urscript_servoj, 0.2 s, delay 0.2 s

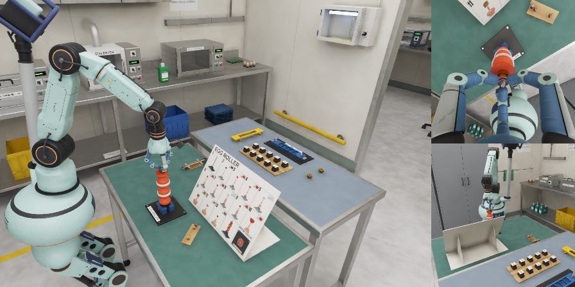R joints 35 7 116 7 49 118, 324 -226 232, 1 0 -100, -92 -40 -1, 16, tips 0 -17 132, 14 7 132, -13 7 132. Torso joints 262. Base. Camera -50 -1179 902, 49 72 -48, 83 -56 1
servoj([0.6068, 0.1288, 2.0263, 0.1148, 0.8601, 2.0529])
rq_move(227)
set_thumb([0.000, -0.017, 0.132])
set_index([0.014, 0.007, 0.132])
set_middle([-0.013, 0.007, 0.132])
set_torso([0.262])
set_base([0.000, 0.000, 0.0000])

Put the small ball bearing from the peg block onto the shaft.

servoj([0.6070, 0.1308, 2.0260, 0.1151, 0.8582, 2.0521])
rq_move(232)
set_thumb([0.000, -0.015, 0.131])
set_index([0.014, 0.006, 0.133])
set_middle([-0.014, 0.007, 0.132])
